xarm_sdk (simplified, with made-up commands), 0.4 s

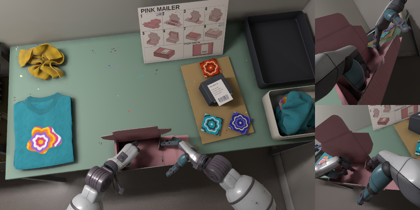R 694 -87 842, -15 79 -60, 97 0 -25, 119, tips 21 -14 152, 30 129 154, 6 130 154. L 749 51 798, 25 -26 -93, -65 67 -36, 0, tips 30 -54 100, 26 -60 154, 8 -54 93. Base. Camera 557 -27 2106, 30 -4 -95, -13 -99 0
right.set_servo_cartesian([694.4, -86.6, 842.0, -157.5, -49.7, 72.3])
right.set_gripper_position(850)
right.move_thumb(21.1, -13.7, 151.7)
right.move_index(30.0, 128.9, 153.9)
right.move_middle(5.6, 129.9, 154.4)
left.set_servo_cartesian([748.6, 50.7, 798.4, -159.0, -0.2, -135.6])
left.set_gripper_position(0)
left.move_thumb(29.7, -54.1, 100.0)
left.move_index(25.8, -59.8, 153.7)
left.move_middle(8.5, -54.4, 92.8)
base.move(0.0, 0.0, 0.0)

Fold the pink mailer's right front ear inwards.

right.set_servo_cartesian([649.8, -153.2, 836.7, -163.2, -53.1, 82.2])
right.move_thumb(21.5, -13.3, 151.8)
right.move_index(30.1, 130.5, 153.4)
right.move_middle(5.6, 130.1, 154.4)
left.set_servo_cartesian([748.6, 50.9, 787.5, -160.0, -0.2, -135.6])
left.move_thumb(29.7, -54.8, 99.9)
left.move_index(26.8, -55.8, 152.7)
left.move_middle(8.5, -53.9, 93.3)
